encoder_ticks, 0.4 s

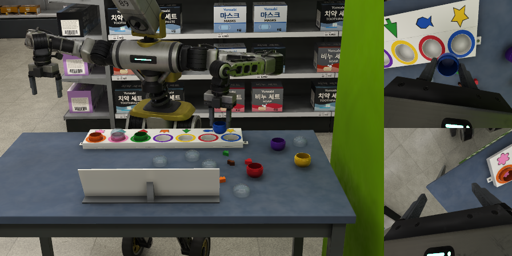R joints 143 77 -126 122 -72 98 -135, 330 -330 173, 0 0 -100, 4 100 0, 110. L joints 105 97 -97 132 94 -96 29, 281 373 92, 0 0 -100, 10 100 0, 52. Torso joints 370. Base. Camera 1926 822 779, -88 -30 -38, -31 95 -2
3678,2926,619,3438,1225,3167,516,110,3237,3154,941,3544,3112,952,2379,52,370,0,0,2048

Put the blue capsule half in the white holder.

3677,2927,618,3440,1222,3166,516,110,3277,3290,879,3567,3060,944,2286,49,372,0,0,2048
